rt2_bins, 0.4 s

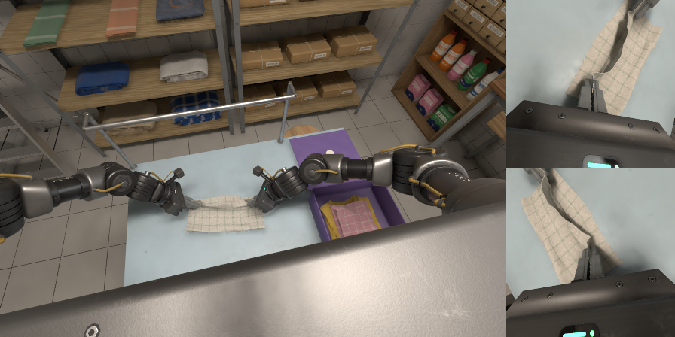R 414 -72 24, 12 56 -82, 83 -51 -22, 2. L 449 125 24, -7 -57 -82, -95 -20 22, 2. Base. Head -12 60. Camera 115 -14 797, 49 -10 -87, -21 -98 0

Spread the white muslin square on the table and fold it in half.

0 127 127 136 144 152 137 247 127 128 136 122 156 120 249 128 128 128 128 128
